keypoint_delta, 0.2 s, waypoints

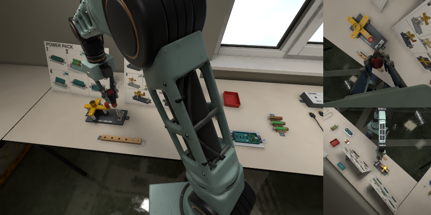R -227 436 440, -1 100 -1, 62 1 78, 30. Base. Camera 1427, 0 76 65, 100 0 0

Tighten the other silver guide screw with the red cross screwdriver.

R500496500520501521480501479
